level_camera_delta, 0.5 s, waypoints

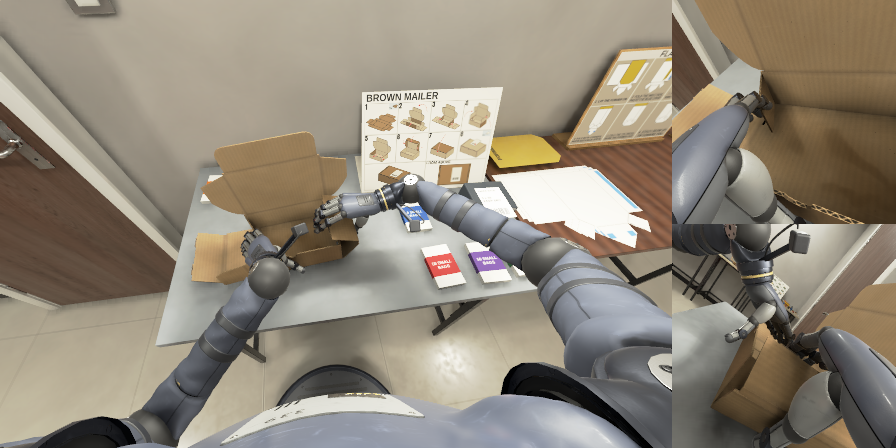R -4 548 375, -56 82 -13, -80 -57 -18, 94, tips 15 -10 123, 21 99 126, 4 98 125, -12 99 122, -28 99 105. L -148 586 335, 23 90 37, 78 5 -62, 96, tips 15 36 106, 22 -130 107, 5 -129 109, -12 -131 104, -31 -125 83. Base. Head -6 54. Camera 628, 0 81 59, 100 0 0

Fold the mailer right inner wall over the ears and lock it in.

R503497501498500511493t500507502i500498500m500498500r500498500l501492503 L500500500500500499500t500500500i483496494m516511503r500499500l500500500 B500500500 E501500
